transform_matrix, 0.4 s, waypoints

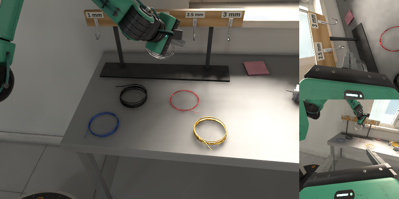R 531 -22 945, -31 94 -16, 89 34 31, 110. L 514 606 978, 43 64 -64, -33 -55 -77, 1. Camera 656 -82 1427, -26 66 -71, 95 29 -8
right matrix: -0.348 0.886 -0.305 0.531 0.050 0.343 0.938 -0.022 0.936 0.312 -0.163 0.945; gripper: 0.110
left matrix: 0.843 -0.328 0.426 0.514 -0.537 -0.548 0.642 0.606 0.023 -0.770 -0.638 0.978; gripper: 0.001

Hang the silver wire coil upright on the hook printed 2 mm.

right matrix: -0.349 0.886 -0.305 0.531 0.049 0.342 0.938 -0.022 0.936 0.313 -0.163 0.945
left matrix: 0.844 -0.328 0.425 0.509 -0.537 -0.547 0.642 0.637 0.022 -0.770 -0.638 0.974; gripper: 0.003
